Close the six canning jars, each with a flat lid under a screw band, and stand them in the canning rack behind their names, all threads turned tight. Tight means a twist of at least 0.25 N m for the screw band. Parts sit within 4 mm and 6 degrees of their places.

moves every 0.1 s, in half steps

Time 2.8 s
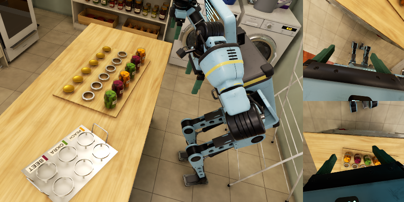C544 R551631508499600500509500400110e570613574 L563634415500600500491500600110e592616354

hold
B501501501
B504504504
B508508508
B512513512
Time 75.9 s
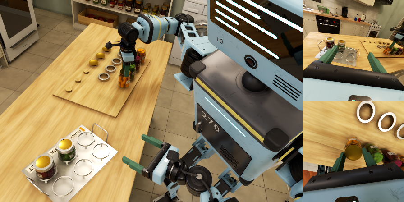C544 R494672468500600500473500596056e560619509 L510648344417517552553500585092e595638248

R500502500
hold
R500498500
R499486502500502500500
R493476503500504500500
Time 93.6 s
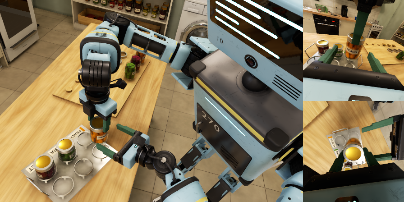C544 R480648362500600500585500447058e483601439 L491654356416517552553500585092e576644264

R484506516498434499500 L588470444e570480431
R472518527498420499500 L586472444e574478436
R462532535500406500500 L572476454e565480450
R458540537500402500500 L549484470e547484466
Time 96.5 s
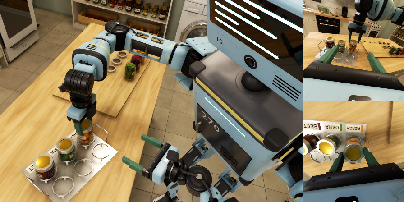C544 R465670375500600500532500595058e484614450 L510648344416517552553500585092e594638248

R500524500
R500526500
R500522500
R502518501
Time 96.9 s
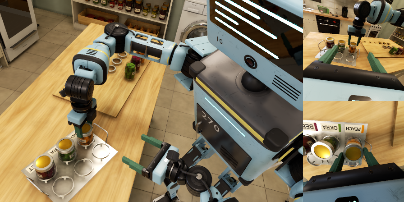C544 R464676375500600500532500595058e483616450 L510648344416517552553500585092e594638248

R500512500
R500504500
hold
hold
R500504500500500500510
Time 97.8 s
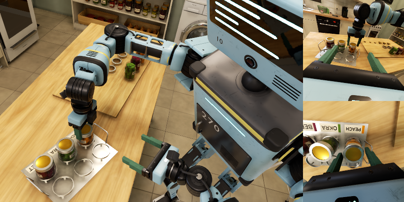C544 R464677375500600500532500595068e484617450 L510648344416517552553500585092e594638248

R500480500
R500470507e503482509
R497470522
R494478549
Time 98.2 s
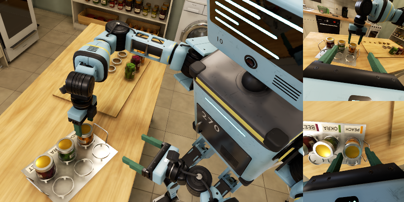C544 R464672376499600500532500595068e484614452 L510648344416517552553500585092e594638248

R490490583
R487498609498500499500
R485504623
R486506625
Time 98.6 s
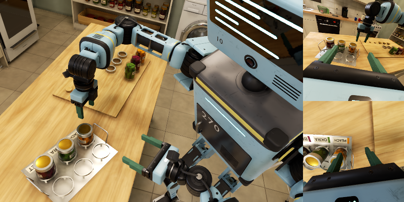C544 R461671398500600499532501595068e493615470 L510648344416517552553500585092e594638248

R486508625
R485510627
R485512627
R485512627
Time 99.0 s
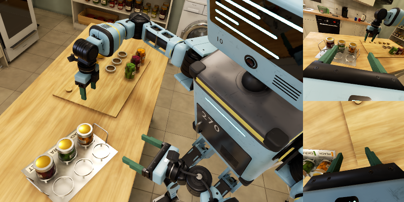C544 R458673426500600500532500595068e507617487 L510648344416517552553500585092e594638248

R483512626500502500500
R483512626
R484514624
R486516625e545506530
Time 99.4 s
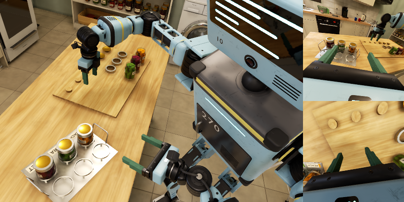C544 R454676453500600499533501594068e519617496 L510648344416517552553500585092e594638248

R485514627e539508524
R483514626e529504517
R482516623e518504512
R484518617
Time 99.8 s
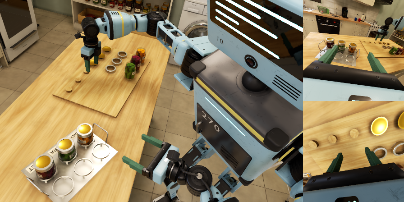C544 R450679480500600499533500594068e526618500 L510647344416517552553500585092e595638248

R487516605502502501500
R490514587
R489514570
R492512548
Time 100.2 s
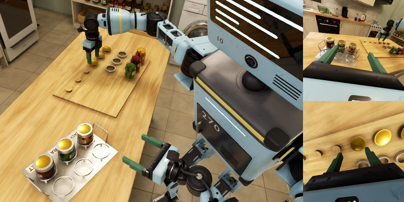C544 R448682500500600500534500594068e525618500 L510648344416517552553500585092e595638248

R496512524
R499510509
R499506502
hold
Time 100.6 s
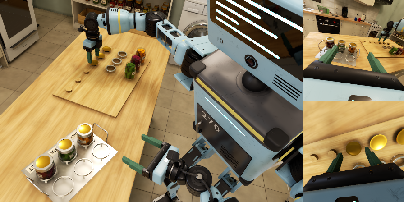C544 R447684503500600500534500594068e525618499 L510648344416517552553500585092e595638248

hold
hold
hold
R499510502
R501520503
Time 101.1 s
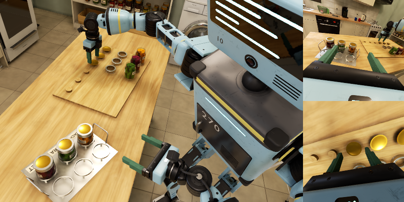C544 R447685503500600500534500594068e524618499 L510648344416517552553500585092e595638248

R501526503
R499526502
R500520500
R500512500
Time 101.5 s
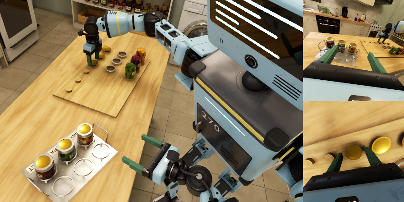C544 R447690504500600500534500594068e523619499 L510648344416517552553500585092e595638248

hold
hold
R500500500500500500481
hold
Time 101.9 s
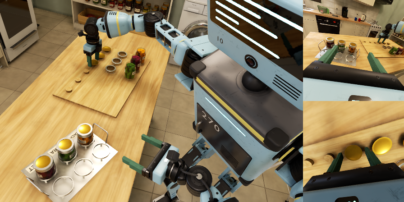C544 R447691504500600500534500594060e523619499 L510648344416517552553500585092e595638248

hold
hold
R500496500
R501484498500498500500
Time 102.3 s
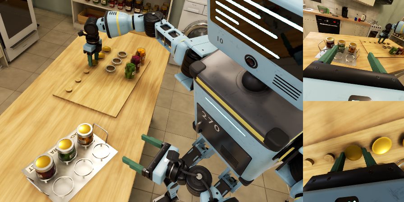C544 R447690504500600500534500594052e523619499 L510648344416517552553500585092e595638248

R507468497500494500500
R531452490500492500500
R560440482500490500500e568504531
R585442478498488499500
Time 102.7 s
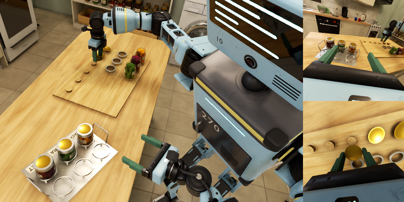C544 R454681502499600501529500596052e532618503 L510648344416517552553500585092e594638248

R598452472498486499500
R605460469498486499500
R608468469499486497500e599504518
R609472470499488497500e600506512
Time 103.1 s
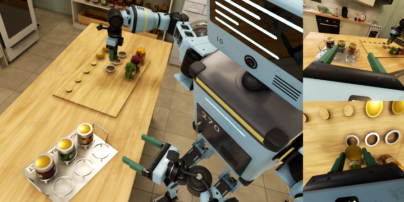C544 R478671495499600501518499598052e553619508 L510648344416517552553500585092e594638248

R608476469498488499500e598504505
R605480469497488498500e597502500
R599484470497486498500e591502494
R584490475498486499500e577502489
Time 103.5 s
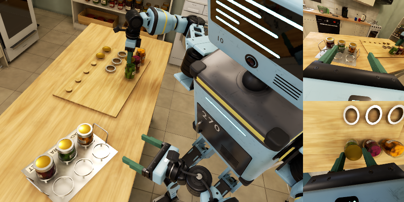C544 R500667489499600500508500600052e574619508 L510648344416517552553500585092e595638248

R566496481499488497500e560502490
R542502487499490497500
R524504492498492499500
R511504495
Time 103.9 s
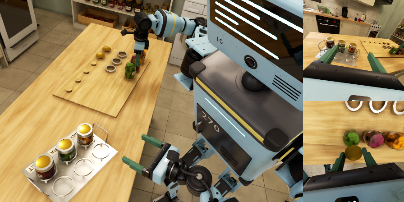C544 R508667487500600500502500600052e583620507 L510648344416517552553500585092e594638248

R504502498
hold
hold
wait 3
R489502502
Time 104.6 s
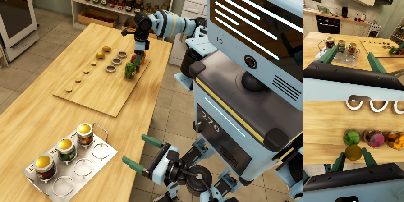C544 R508667487500600500502500600052e584620506 L510648344416517552553500585092e594638248

R476504503
R464508503
R462510503
R472512503
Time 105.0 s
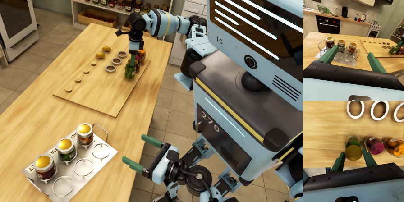C544 R501669487500600500502500600052e577619508 L510648344416517552553500585092e594638248

R484514502
R494512501
R497510501e497508501
R500508500e500510500
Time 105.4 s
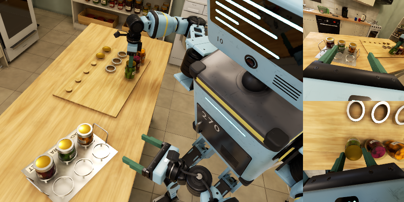C544 R500671487500600500502500600052e575620508 L510647344416517552553500585092e594638248

R500506500500500500510
R500504500500500500504
R500500500
hold
R500498500
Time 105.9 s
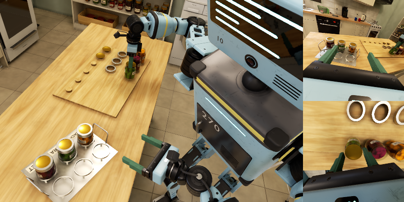C544 R500672488500600500502500600056e575620508 L510648344416517552553500585092e595638248

R499488502
R493476503500502500500
R467474509500504500500
R437482518500506500517
